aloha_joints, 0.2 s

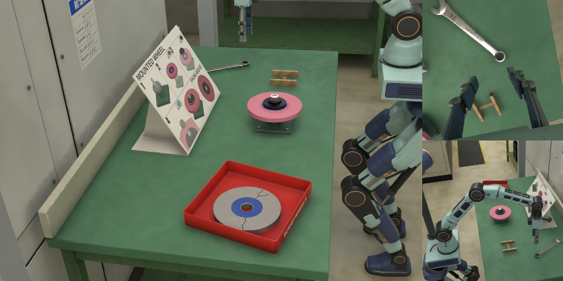R joints 1 38 -13 72 9 71 -7, 609 -97 154, 0 0 -100, -14 -99 0, 66. Torso joints 298. Base. Camera 290 1868 935, 20 -82 -54, -98 -21 -5
[0.025, 0.662, -0.232, 1.258, 0.150, 1.238, -0.121, 0.47, 0.298, 0.000, 0.000, 0.000]

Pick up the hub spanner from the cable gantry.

[0.082, 0.834, -0.138, 0.975, 0.105, 1.338, -0.445, 0.47, 0.298, 0.000, 0.000, 0.000]
